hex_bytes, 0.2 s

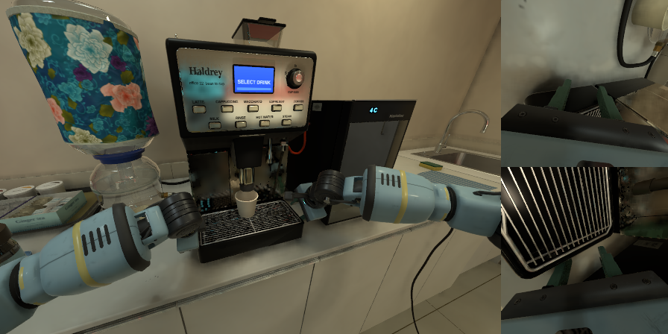R 171 381 509, -18 79 58, -24 -61 76, 50. L -181 384 397, -19 80 57, -25 -60 76, 49. Base. Head -17 22. Camera 434, 0 38 93, 100 0 0

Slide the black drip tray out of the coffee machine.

88881383B80B8017FE8B277282083D80C7F58158DD800800800800800
